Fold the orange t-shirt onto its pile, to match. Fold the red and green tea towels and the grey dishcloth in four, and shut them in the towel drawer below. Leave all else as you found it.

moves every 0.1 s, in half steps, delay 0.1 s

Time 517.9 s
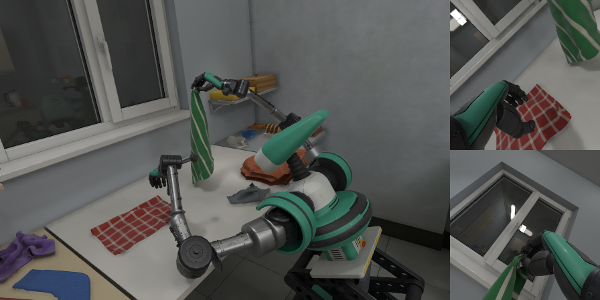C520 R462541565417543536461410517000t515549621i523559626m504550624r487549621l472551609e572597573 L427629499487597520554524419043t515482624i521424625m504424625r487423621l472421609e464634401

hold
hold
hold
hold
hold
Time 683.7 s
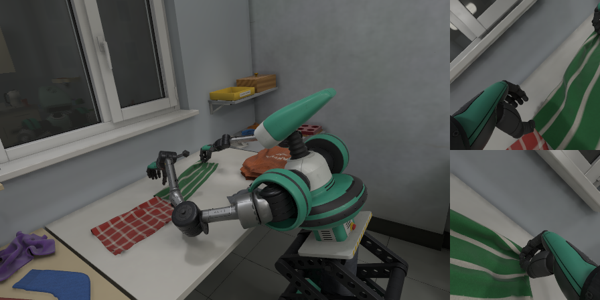C520 R452655636468592523425461554000t515542623i521555625m504556625r488553622l472555609e569616590 L409641549483596522559527424043t515482624i521424625m504424625r487424621l472422609e456632444

R505450502501494504500r500507500l500507500
R511454500500494500500t500492501i500506501m500505501r500507500l500508500e512478504
R516462498499492498500t500496500i500503500m500502500r500504500l500504500e519478505
R525466493499492496500t500493500i500506500m500506500r500506500l500507500
R532472488497492497500t500498500i500501500m500502500r500502500l500502500
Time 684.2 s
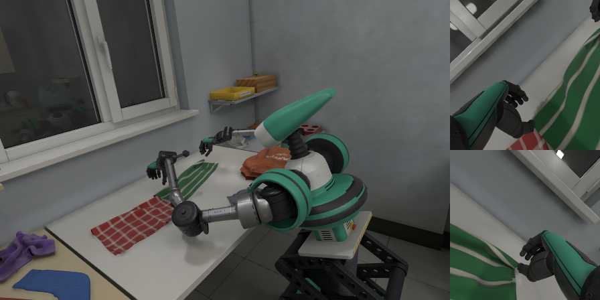C520 R456645636467592522422461549015t515532624i521562625m504562625r488563622l472565609e573611591 L409642549483596522559527424043t515482624i521424625m504424625r487424621l472422609e456633444

R535472486496492495500t500494500i500506500m500506500r500506500l500506500
R535480486495490493500t500497500i500502500m500502500r500503500l500502500
R529484487496492495500t500495500i500505500m500505500r500505500l500505500
R520490490497494497500
R511496496
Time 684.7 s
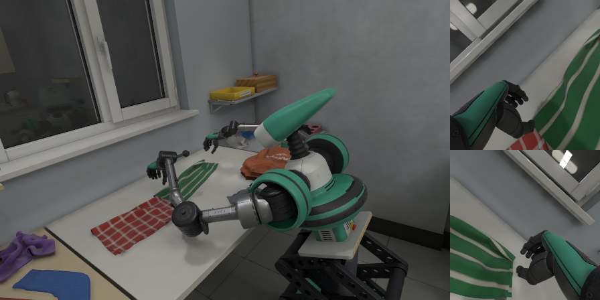C520 R463640632469594517418465545028t514526624i521568625m504568625r488569622l472571609e581609593 L409641549483596522559528424043t515482624i521424625m504424625r487424621l472422609e456632444

hold
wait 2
R497502497499502498500t501501500i500499500m500499500r500499500l500499500 L506502500497500499500i500501500m500501500
R494506496499502496500t501503500i500498500m500497500r500497500l500497500 L511506500497498497500t500497500i500502500m500503500r500503500l500503500
R491512493498502494500t501504500i500499500m500499500r500496500l500496500 L518510502494496496500i500501500m500501500
R488516492495502493500t501510498i500496499m500497499r500495500l501495500 L522512500493494494500t501489499i500504500m500502500r500505500l500505500
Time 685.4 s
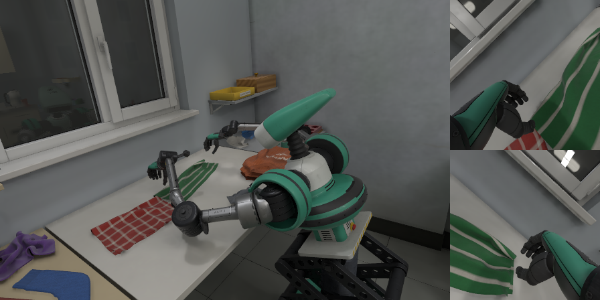C520 R463641632471594516417467546026t515526624i521568625m504568625r488568622l472570609e580609593 L410642549484597520560525424040t515481624i521426625m504426625r487425621l472423609e456633445

R486522491495504491500t500503500i500496500m500495500r500496500 L529516502492494495500t500497500m500504500
R484524491495504491500t499503500i500494500r500495500l500495500 L531520503491494493500t500497500i500504500m500505500r500505500l500505500
R484526493497502493500t499500501i500498501m500496500r500495500l500496500 L530524506491494493500t500498500i500504500m500505500r500504500l500504500
R487524494498502494500t500502501i500496501m500495500r500495500l500496500 L528524506491496493500t500497500i500504500m500505500r500505500l500505500
R489526494499502496500t500503500i500496500m500495500l500497500 L526524507493496492500i500504500m500505500
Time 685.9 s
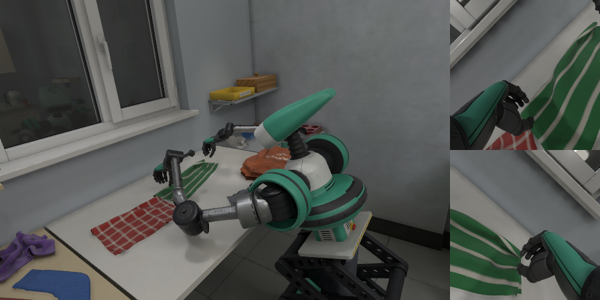C520 R459647630478597513416475549015t515532624i521563625m504562625r488560622l472563609e573611591 L417648549489599512565516426028t515474624i521431625m504431625r487432621l472430609e457634448

R490528495499500496500t500504500i500495500m500496500r500498500l500497500e483502494 L524526508493496494500t500497500i500504500m500505500r500504500l500504500
R489530498499500496500t501508498i500495498m500498499 L523528508493496494500i500504500
R489528500499500496500t500501500i500498500m500499500r500499500 L522528507493496494500t500497500i500504500m500503500r500503500l500503500
R494528500t500501500i500498500m500499500l500499500 L519528505494498496500t500497500
R494522502t500505498i500497499m500498499 L516524507497498497500t500495499m500502499
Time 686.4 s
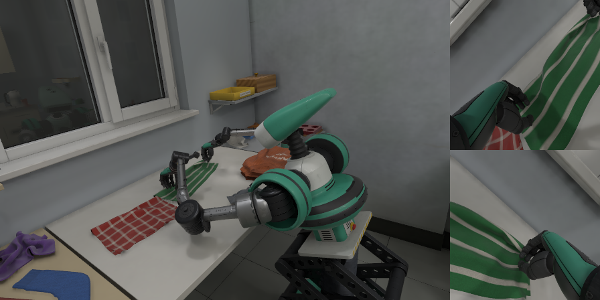C520 R457655629482598511416479550004t516538624i521557625m504557625r488558622l472560609e568613590 L423655551495600506568508427018t515470624i521437625m504437625r487437621l472435609e458635451

R496518501500500500500t500501500i500499500m500499500 L511520506497498497500t500500501i500501500m500501500
R498512501t500499500i500501500 L508514503t500498500i500501500m500501500
R498504501t499497502i500502501m500501501 Lt501491497i500505498m500503499
Lt500498499i500501500m500501500
Lt499502501i500499501m500499501
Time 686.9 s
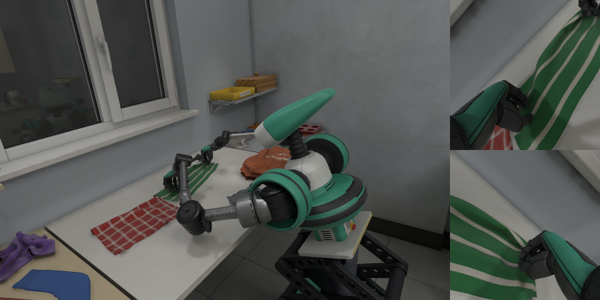C520 R456659629482598511416479550004t515537624i521556625m504556625r488557622l472559609e567614589 L426659552496600504569505428008t516464623i521441624m504440624r487438621l472436609e458636452

Lt499505502m500498501
L500500500
R500502500 L500502500
hold
R499504498 L502504499
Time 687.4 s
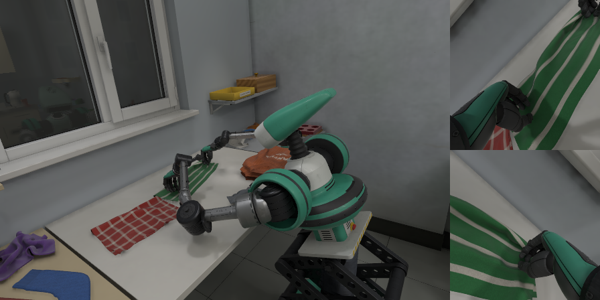C520 R456659629482598511416479550004t515537625i521556625m504557625r488557622l472559609e567614589 L425659552496600504569505428014t515468624i521438626m504439625r487438621l472436609e458637452

hold
R500502500 L500504500
R500502500 L500502500
R500504500 L500504500
L500504500
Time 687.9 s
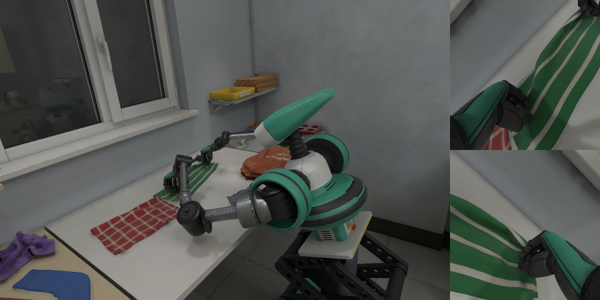C520 R455660629482598511416479550004t515537625i521556625m504557625r488557622l472559609e567615589 L426660552496600504569505428014t515468624i521438626m504439625r487438621l472436609e459637452

R500502500 L500504500
hold
R500502500 L502502499
L502502499
R500502500 L500502500
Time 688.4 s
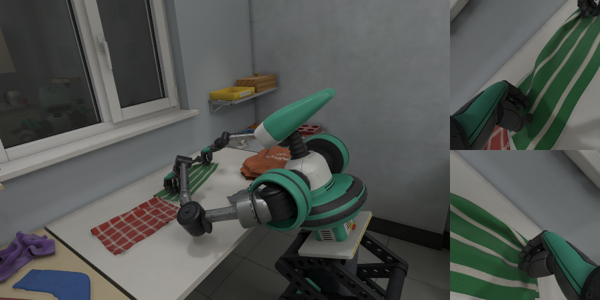C520 R455661629482598511416479550004t515537625i521556625m504557625r488557622l472559609e567615589 L426661552496600504569505428014t515468624i521438626m504439625r487438621l472436609e459638451

hold
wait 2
Rt501500499 L500500500
L500502500
R500502500t501499499 L500504500
Rt500499500 L502506499
